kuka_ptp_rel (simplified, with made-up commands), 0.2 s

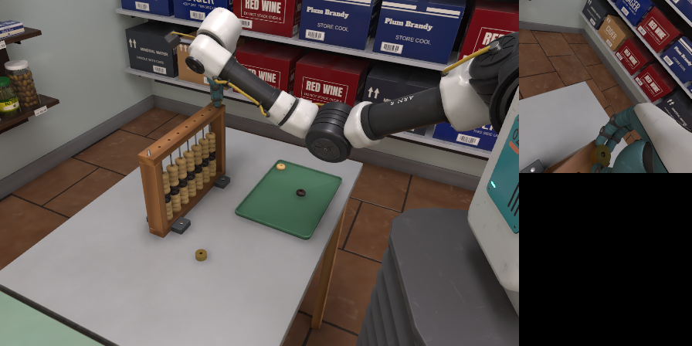R joints 43 29 77 -12 -106 61, 508 -542 229, 1 1 -100, 11 -99 -1, 18, tips 14 30 124, 24 63 125, 7 63 125, -9 41 57, -21 41 52. Torso joints 370. Base. Camera 340 381 650, 4 -82 -57, -100 -8 4

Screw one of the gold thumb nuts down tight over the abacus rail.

PTP_REL {A1 2.20, A2 -1.06, A3 -3.43, A4 -2.88, A5 -1.37, A6 3.95}
GRIP(20.3)
SET_thumb({thumb_x -0.5, thumb_y -9.1, thumb_z 2.0})
SET_index({index_x 0.9, index_y 5.0, index_z 1.0})
SET_middle({middle_x 0.0, middle_y 6.3, middle_z 1.2})
SET_ring({ring_x 0.1, ring_y -0.1, ring_z 1.4})
SET_little({little_x -0.3, little_y 0.0, little_z 1.0})
